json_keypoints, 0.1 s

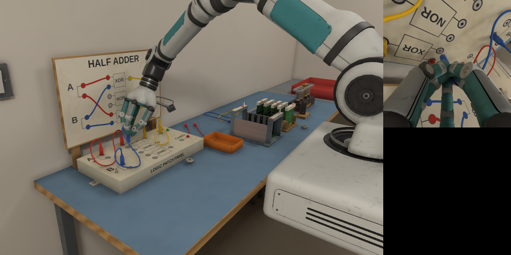R 713 10 99, 8 49 -87, 29 82 49, 8, tips 0 -10 149, 5 1 144, 7 12 149, -7 10 149, -4 1 144. Base. Camera 24 591 440, 56 -75 -35, -80 -61 1
{"arm": {"points": [703.2, -48.3, 203.5, 708.6, -1.5, 92.2, 716.7, 21.7, 105.9], "thumb": [0.0, -9.6, 148.8], "index": [4.7, 0.7, 144.1], "middle": [7.2, 11.8, 149.3], "ring": [-7.3, 10.4, 148.7], "little": [-4.1, 0.6, 144.3]}, "base": [0.0, 0.0, 0.000]}

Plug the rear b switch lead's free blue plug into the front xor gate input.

{"arm": {"points": [705.6, -45.5, 199.5, 712.1, 4.7, 90.2, 717.9, 21.2, 100.0], "thumb": [0.0, 2.2, 142.6], "index": [-7.9, 0.6, 136.2], "middle": [3.5, 3.8, 145.2], "ring": [-1.7, 2.6, 143.9], "little": [8.2, 0.6, 136.6]}, "base": [0.0, -0.1, 0.000]}
